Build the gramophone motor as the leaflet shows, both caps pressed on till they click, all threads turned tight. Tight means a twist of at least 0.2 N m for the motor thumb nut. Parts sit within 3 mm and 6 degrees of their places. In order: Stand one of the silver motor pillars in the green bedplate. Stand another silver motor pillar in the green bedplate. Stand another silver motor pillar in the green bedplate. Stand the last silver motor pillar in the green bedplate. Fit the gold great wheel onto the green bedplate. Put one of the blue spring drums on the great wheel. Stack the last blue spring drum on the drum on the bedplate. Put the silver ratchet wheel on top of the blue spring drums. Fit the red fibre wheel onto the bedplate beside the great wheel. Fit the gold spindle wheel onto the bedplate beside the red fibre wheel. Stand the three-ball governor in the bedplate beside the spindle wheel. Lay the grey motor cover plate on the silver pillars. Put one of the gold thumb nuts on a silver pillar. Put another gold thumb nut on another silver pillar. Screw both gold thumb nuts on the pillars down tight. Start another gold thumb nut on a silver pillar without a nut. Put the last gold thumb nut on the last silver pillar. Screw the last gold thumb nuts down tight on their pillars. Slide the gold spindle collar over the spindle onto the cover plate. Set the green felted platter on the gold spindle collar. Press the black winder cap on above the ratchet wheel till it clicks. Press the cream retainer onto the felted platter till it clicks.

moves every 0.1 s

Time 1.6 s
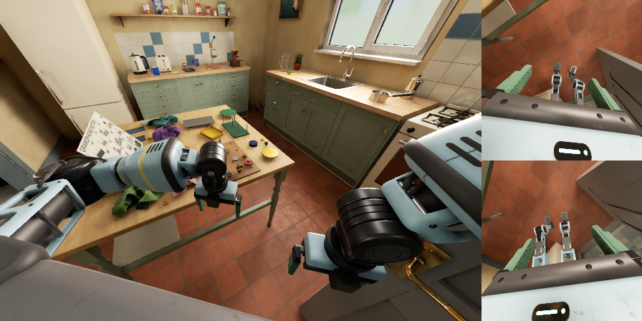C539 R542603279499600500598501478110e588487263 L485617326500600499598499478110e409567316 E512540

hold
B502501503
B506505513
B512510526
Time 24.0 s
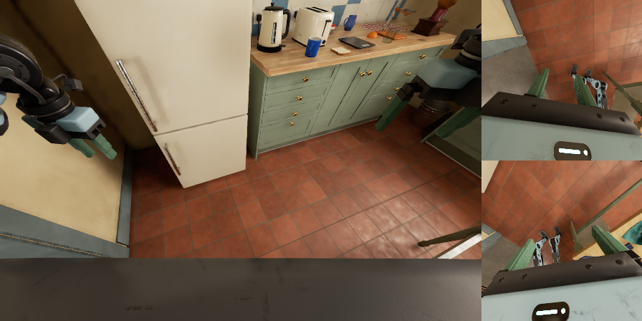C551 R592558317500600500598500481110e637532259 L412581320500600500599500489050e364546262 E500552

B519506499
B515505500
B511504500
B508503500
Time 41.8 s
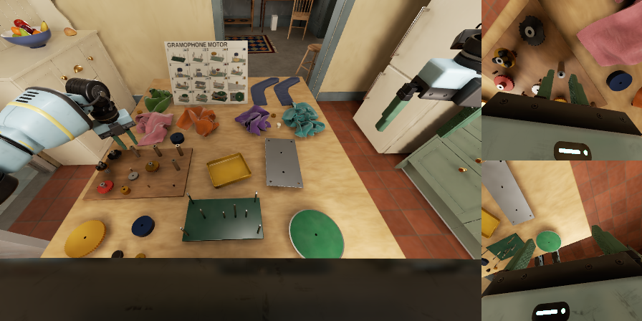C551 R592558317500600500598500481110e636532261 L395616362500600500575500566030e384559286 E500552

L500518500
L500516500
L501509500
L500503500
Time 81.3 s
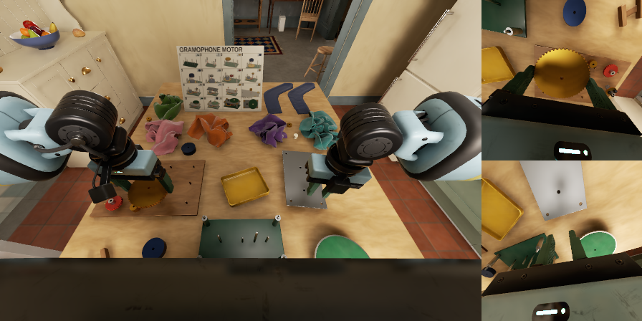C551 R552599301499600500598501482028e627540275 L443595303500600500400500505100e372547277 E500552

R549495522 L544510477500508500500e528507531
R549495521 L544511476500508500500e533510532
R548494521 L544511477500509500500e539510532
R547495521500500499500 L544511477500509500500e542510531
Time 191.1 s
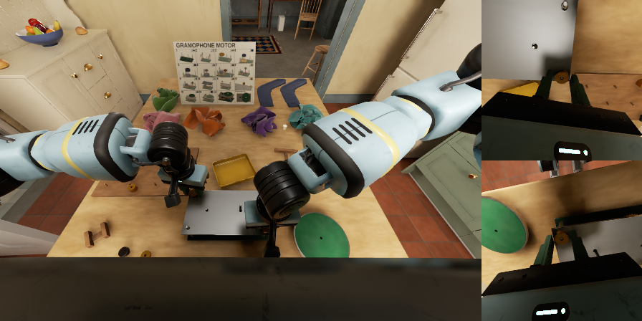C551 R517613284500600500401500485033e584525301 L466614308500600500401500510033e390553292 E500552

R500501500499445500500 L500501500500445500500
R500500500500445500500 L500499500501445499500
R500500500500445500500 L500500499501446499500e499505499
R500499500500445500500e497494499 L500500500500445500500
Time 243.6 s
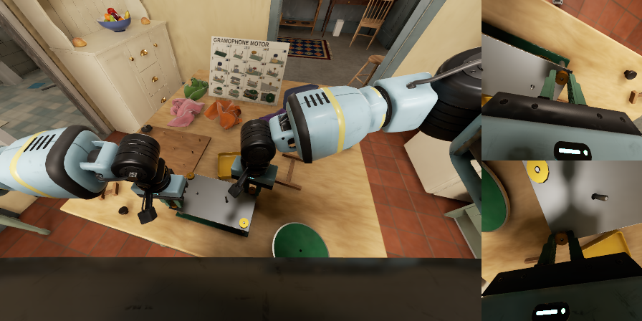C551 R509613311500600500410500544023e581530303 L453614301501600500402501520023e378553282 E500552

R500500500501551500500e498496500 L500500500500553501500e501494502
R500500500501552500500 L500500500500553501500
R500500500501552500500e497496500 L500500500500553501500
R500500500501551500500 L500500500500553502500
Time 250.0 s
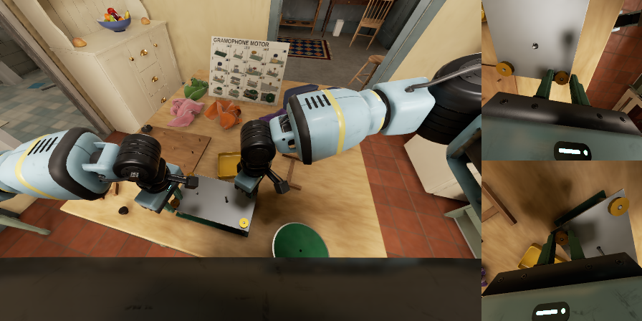C551 R509613311500600500441500419024e581532303 L453615301500600500466500406025e379556282 E500552

R500500500
hold
R500500500500503500500 L500500500500504500500
R500500500500521500500e498496500 L500500500500522500500
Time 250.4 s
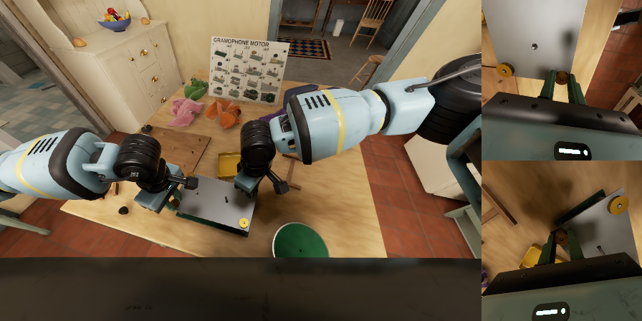C551 R509613311500600500437500423023e581532303 L453615301500600500460500408023e378556282 E500552

R500500500500541500500 L500500500500542500500
R500500500500550500500 L500500500500551500500e500494501
R500500500500551500500 L500500500500553500500
R500500500501552500500e497497500 L500500500500553501500
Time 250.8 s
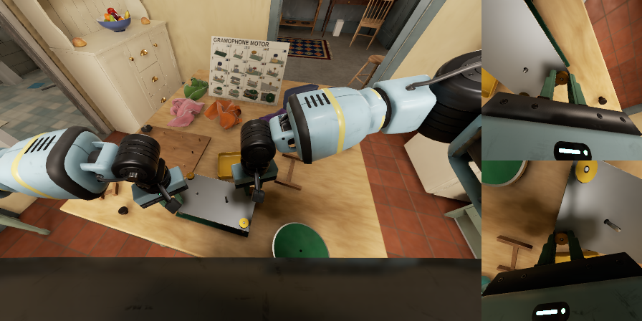C551 R509613311500600500401500486023e581531303 L453614301500600500408500461023e378554282 E500552

R500500500501552500500 L500500500500553501500
R500500500501551500500e498496500 L500500500499553501500e501494502
R500500500501551500500 L500500500499552501500
R500500500501552500500e497497500 L500500500500552501500
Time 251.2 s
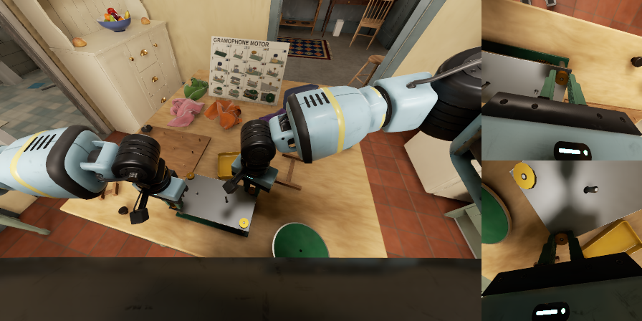C551 R510613311500600500420500560023e581529302 L453615301500600500408500539023e378552282 E500552

R500500500501552500500 L500500500500553501500
R500500500501551500500e498496500 L500500500500553501500e502493502
R500500500501552500500 L500500500500553501500
R500500500501552500500e497497500 L500500500500553501500
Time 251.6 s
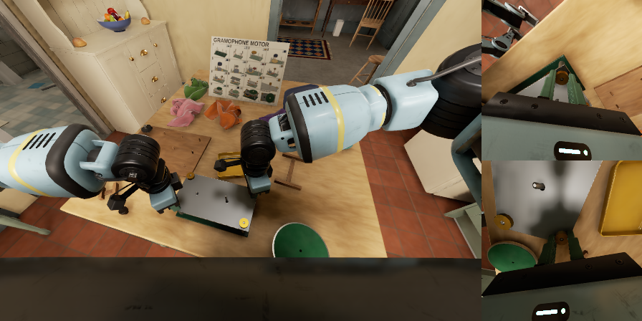C551 R510613311500600500485500599023e580528302 L453615301501600500463500593023e378550283 E500552

R500500500501552500500 L500500500500553502500
R500500500501551500500e497495499 L500500500500553501500e502495502
R500500500501551500500 L500500500500553501500
R500500500501552500500 L500500500500553501500
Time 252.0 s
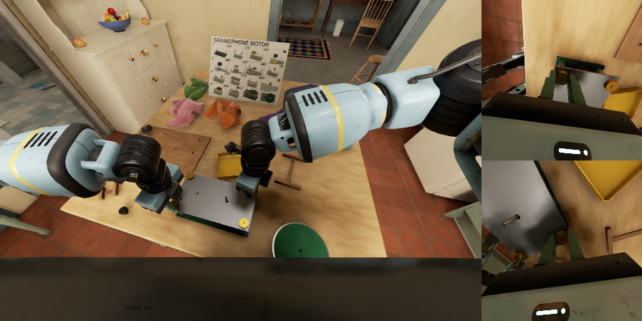C551 R509614311500600499559501581023e580527302 L453615301500600500541500591023e379549283 E500552

R500500501501552499500e497495500 L500500500500553501500e501494502
R500500501501552499500 L500500500500553501500
R500500501501552499500e497493499 L500500500500553501500
R500500501501551499500 L500500500499553501500
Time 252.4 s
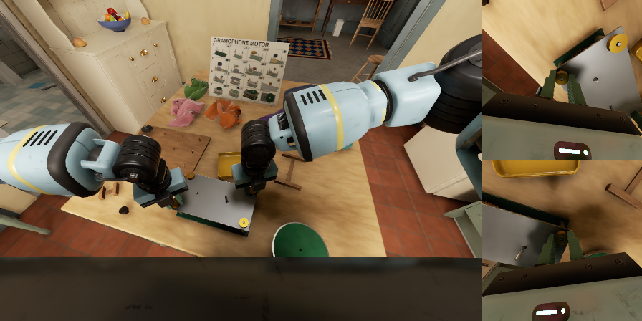C551 R509614311499600499597501525023e579526302 L453615301500600501590500543023e379547284 E500552

R500500501501551499500 L500500500499552501500
R500500501501552499500e495494500 L500500500499552501500
R501500501501552499500 L500500500499553501500e502495503
R501500501501552499500 L500500500500553501500
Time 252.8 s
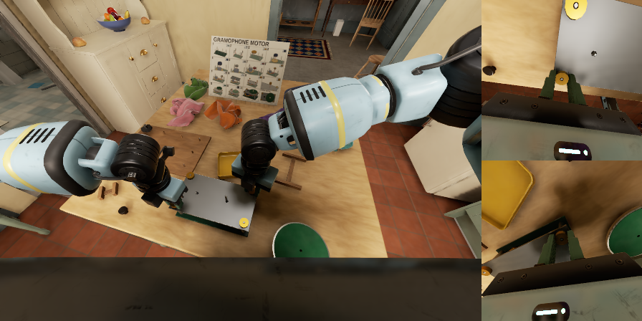C551 R509613311499600499587500450023e578523302 L453614301501600500594499466023e379545284 E500552

R501500501501552499500 L500500500500553502500
R501500501501552499500e496493499 L500500500500553502500
R501500501501548499500 L500500500500549501500
R501500501501530499500 L500500500500531501500
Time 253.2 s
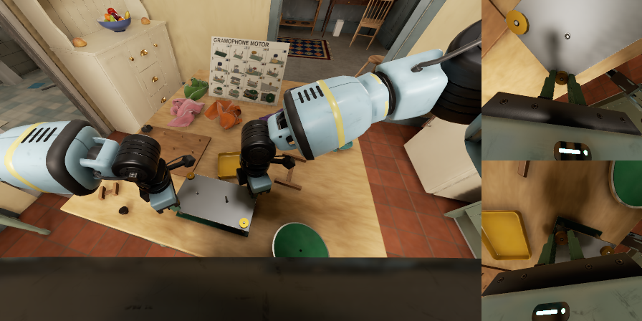C551 R509614311499600499523500403023e577521302 L453615301501600500538500407023e379544284 E500552

hold
hold
hold
R501500500501500499510 L500500500500500501510
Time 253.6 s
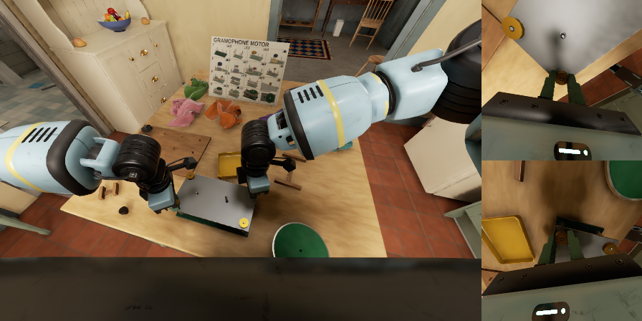C551 R509614311499600499519500402023e576521302 L453615301501600500534500406024e379544284 E500552

hold
hold
R500500500
R500500500500488500500 L500500500501488500500e499497500
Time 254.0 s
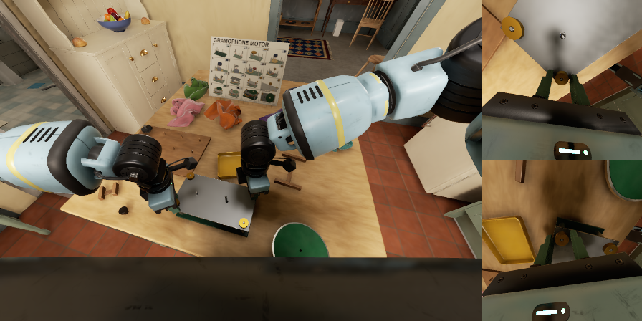C551 R510614311500600500521500402033e576520302 L453615301500600500536500407033e379543285 E500552

R500500500499467500500 L500500500501467500500
R500500500499453500500e501505501 L500500500500452499500
R500500500500449500500 L500500501500448499500
R499500500500449500500 L500500500500447499500e499503499
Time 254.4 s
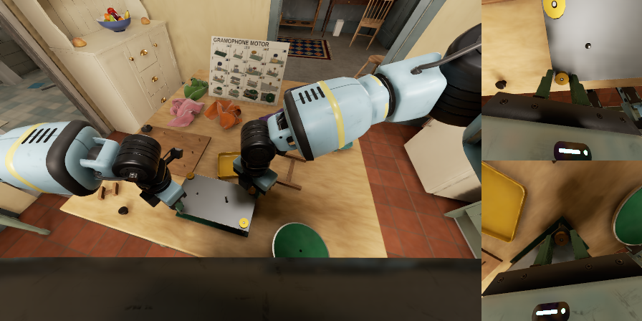C551 R510613311500600500578500438033e577522302 L453615301500600500588500452033e379544284 E500552

R500500500499448500500 L500500500500447499500
R500500500499448500500e501506501 L500500500500447500500
R500501500500449500500 L500500500500447500500
R500500500500448500500e501503500 L500500500501447500500e500503500
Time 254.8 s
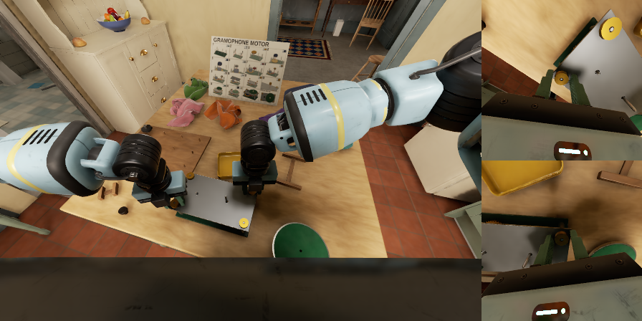C551 R509613311500600500599500511033e578525302 L453615301500600500596500530033e379546284 E500552

R500500500499448500500 L500500500501447499500
R500500500499449500500 L500500500500447499500
R500501500500449500500e501503500 L500501500500448499500e500503499
R500500500500448500500 L500500500501447500500
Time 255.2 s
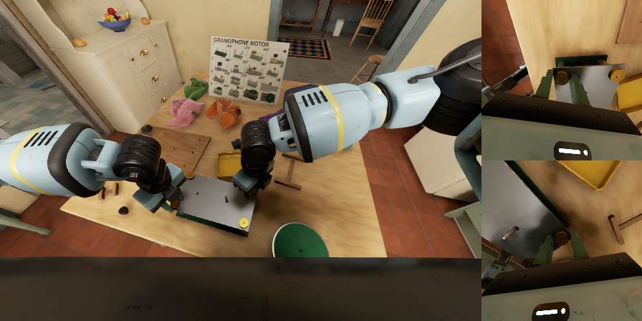C551 R509614311500600500563500578033e579527302 L453615301500600500546500589033e379548284 E500552

R500500500500448499500 L500500500501447500500
R500500500499449500500e499504501 L500500499500447499500
R500500500499449500500 L500500500500447499500e499503499
R500500500500448500500 L500500500500448500500
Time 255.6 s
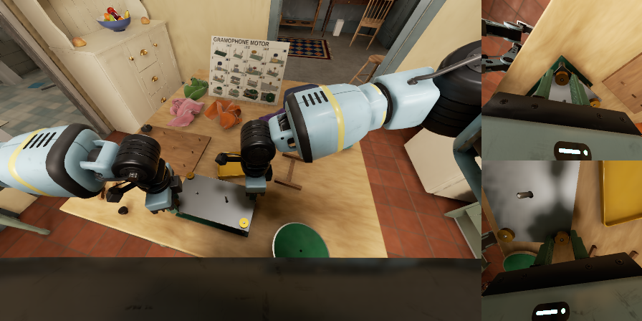C551 R509613311500600500490500600033e580528302 L453615301500600500468500595033e378550283 E500552

R500499500500448500500 L501499501501448500500
R501501500499449500500e502502500 L500501500501447499500
R500499501500449500500 L500500500501447499500
R499500500500448500500 L500500499500447499500e500502500
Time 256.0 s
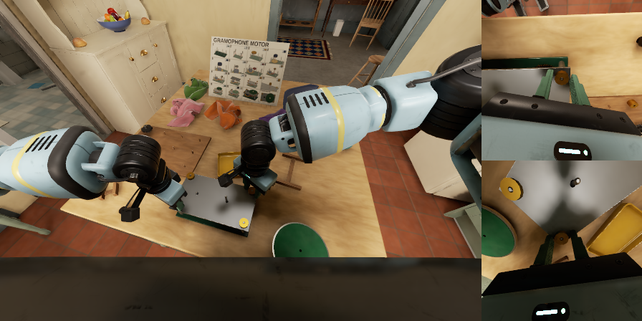C551 R510614311500600500423500564033e580529303 L453615301500600500410500543033e378552282 E500552

R500501499499448500500 L500500500500447500500
R500500500499449500500e501501500 L500500500500447500500
R500499500500449500500 L500500500500448499500
R500500500500448500500 L500500500500448499500
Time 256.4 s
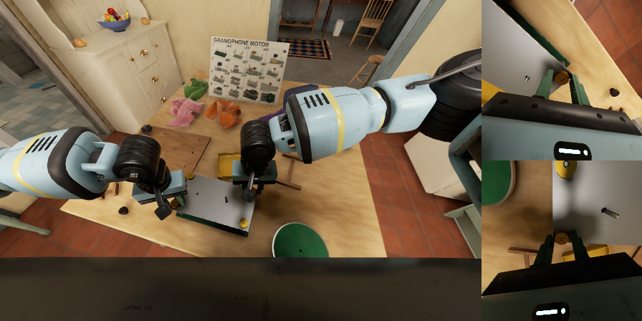C551 R510614311500600500400500491033e581530303 L453615301500600500406500466033e378554282 E500552

R500501500500448500500e501501500 L500500500500447500500
R500500501500449500500 L500500500500447500500
R500500500499449500500 L500500500501447500500e500502500
R500500500499460500500 L500501500501459500500
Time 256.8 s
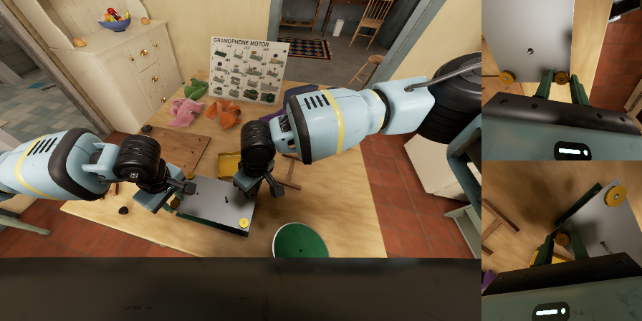C551 R510614311500600500434500425033e581531303 L453615301500600500457500409033e378556282 E500552

R500499500500481500500 L500500500500481500500
R500500500 L500500500
hold
R500500500500500500467 L500500500500500500467
